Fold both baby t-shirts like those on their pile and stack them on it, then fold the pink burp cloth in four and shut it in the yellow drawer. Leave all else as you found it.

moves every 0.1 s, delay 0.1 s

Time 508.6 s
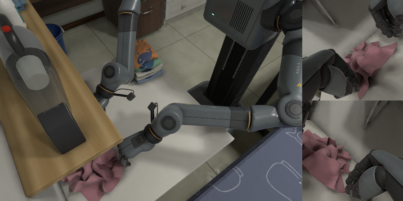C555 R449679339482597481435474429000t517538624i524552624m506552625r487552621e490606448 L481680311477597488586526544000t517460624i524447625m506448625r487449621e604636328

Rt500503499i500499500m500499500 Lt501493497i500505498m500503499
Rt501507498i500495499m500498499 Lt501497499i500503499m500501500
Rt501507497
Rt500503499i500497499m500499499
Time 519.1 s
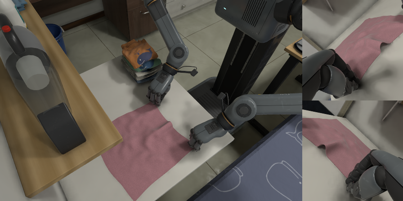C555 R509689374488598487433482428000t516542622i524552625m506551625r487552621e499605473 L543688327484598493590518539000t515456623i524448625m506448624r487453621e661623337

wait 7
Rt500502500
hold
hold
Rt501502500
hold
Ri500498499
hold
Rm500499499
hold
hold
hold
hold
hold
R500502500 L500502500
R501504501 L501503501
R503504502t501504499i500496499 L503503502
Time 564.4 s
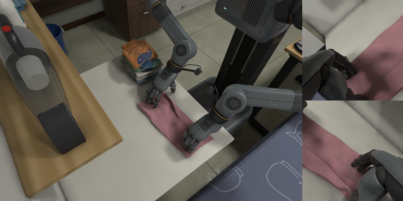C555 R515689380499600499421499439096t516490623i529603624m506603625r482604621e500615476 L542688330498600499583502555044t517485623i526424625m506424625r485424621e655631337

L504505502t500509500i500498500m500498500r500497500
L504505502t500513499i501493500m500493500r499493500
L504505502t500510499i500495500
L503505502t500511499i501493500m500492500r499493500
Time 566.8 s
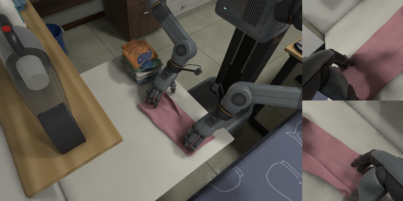C555 R515689380499600500421499439096t516490623i529603624m506604625r482604621e500615476 L548688334498600499583502555096t517511622i529396624m506391624r482396621e659630338

Lm500508501
Lm500507501
Rm500499500 Lm500506501
Rt500502501i500498501m500497500r500497500 Lt500498501i500499500r500501500
R499499500501500498500 L500499500t500496501i500501500m500502500r500505500
R498493499502499498500t500504501i500497501r500499500 L499493499501501498500t500499501i500499500m500501500r500502500
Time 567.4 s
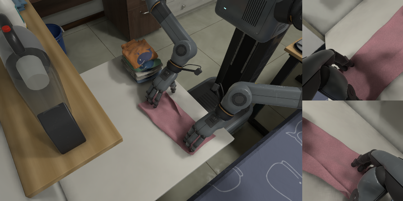C555 R515689380499600500421499439096t516490623i529603624m506604624r482604621e500616476 L548688334498600498583503555096t517510623i529398625m506396624r482397621e659629338

R498489498502498498500i500499500m500499500r500496500e498488500 L498487498501502498500t500499500i500501500m500501500r500503500
R498487498501498498500t500507502i500497501m500499500r500494500 L498484498501502499500t500493502i500505501m500503500r500505500
R499489499501497498500t500503500i500498500m500497500r500498500 L498484497500503500500t500499500i500501500m500501500r500501500
R500491499501495498500t500503500i500496500m500495500r500497500 L497484496500505500500t499497500i500503500m500505500r500502500
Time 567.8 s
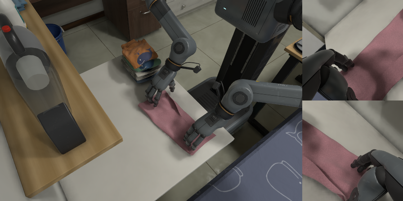C555 R514685380502600502422503437089t517495624i528600625m506601625r483598621e499612476 L547684333500600500585500553090t517506624i528400625m506398625r483402621e659626337

R500494500502494498500t500501499i500498499m500495500r500496500 L496484494500506500500t499498499i500503499m500505500r500502500e500485496
R500495500503493497500t500502499i500497499m500495500 L495483492500507501500t500497499m500505500r500504500e500483496
R501494500503492497500t500503500i500497500m500495500r500496500 L494482490499509502500t500496500i500503500m500505500r500505500
R501494500503491497500t500504500i500495500m500495500r500496500 L494482489499511502500t500499500i500501500m500501500r500505500
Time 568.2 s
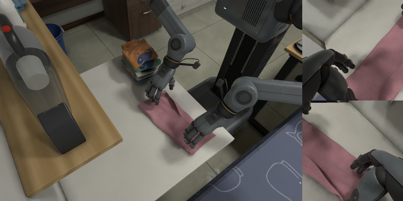C555 R514682380505600504427506432081t517499624i528596625m506596625r483595621e498609477 L546678331499600500588501547082t517502624i528404625m506403624r483404621e659620336

R502495500503490497500t500505500i500495500m500495500r500496500 L494483487499511502500t500494501i500504501m500502500r500505500
R502497500503490498500t500505500i500495500m500495500r500495500 L493484486500512503500t500497500i500503500m500503500r500502500
R502498500503490498500t500504500i500496500m500495500r500495500 L492484486500512503500t500496500i500504500m500505500r500505500
R502498499503490498500t500505500i499495500m500495500r500495500 L491485486499512503500t500497499i500503499m500506500r500505500
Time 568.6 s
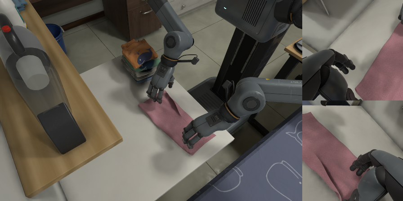C555 R515680380508599511439513422069t517504624i527590625m506589625r484589621e498606478 L543669325496600499595504530073t517497624i528408625m506407624r484410621e659614334

R502500499503491498500m500495500r500495500 L490486485499512502500t500492500i499508500m500505500r500505500
R503503499503491498500t500504500i500495500m500495500r500495500 L489486483500512502500t500495500i500505500m500506500r500505500
R503505499503491498500t500504500i500495500m500495500r500495500 L487487482500512503500t500495500i500505500m500510500r500505500
R504507498504491498500t500505500i500495500m500495500r500495500 L486487481499513503500t500495500i499505500m500506500r500505500
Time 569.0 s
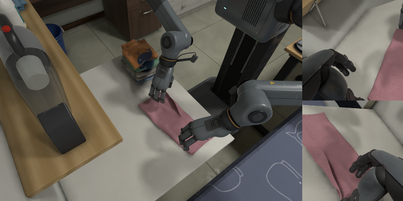C555 R516680380509598517451519415058t517509624i527584625m506583625r484583621e498604477 L538663319492600499599508512060t517491624i527415625m506414625r484416621e655611333

R505509498503491498500i500495500m500495500r500495500 L485488480500513503500t500491500m500505500r500505500
R505509498503492498500t500504500i500495500m500495500r500495500 L485489480500512503500t500495500i500505500m500505500r500505500
R505508498502493499500t500504500i500495500m500495500r500495500 L486492483500512503500t500497500i500505500m500505500r500505500
R506505498501495500500t500504500i500495500m500495500r500495500 L488494486500511502500t500497500i500505500m500505500r500505500
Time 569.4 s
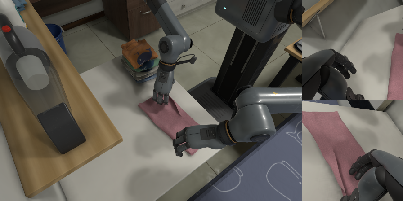C555 R518684379510597523464525410047t517514624i526578625m506576625r485577621e499605475 L532658310488599501599512493046t517484624i527420625m506422625r485423621e647613331

R509504500501496500500t500504500i500495500e501499495 L490495487500509502500t500496500i500505500m500505500r500504500
R511502501500497500500t500504500i500496500m500498500r500497500e501499495 L491496489500508502500i499505500m500504500r500504500
R513501501500497500500t500505500m500499500e501500496 L492497491500508502500t500496500i500504500
R515501502500497500500t500502500i500498500m500499500e501502496 L492498492500508501500
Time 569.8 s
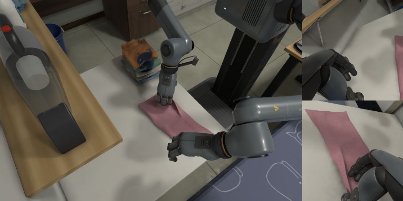C555 R521686379508596525469526409037t517518624i526572625m506572625r485572621e499605473 L527656305485599503597515480037t517481624i526426625m506428625r485428621e639616331

R517501502e501502497 L493499493500507501500t499500500
R518501502t500502500i500498500r500498500e501500496 L494499494500506501500t500498500i500502500m500501500
R513501502i500501500r500497500e501502497 L496499496t500493499i500505499m500502500
R506500502500499500500i500501500r500501500e500502500 L498499499500501501500t500499500i500500499m500501500
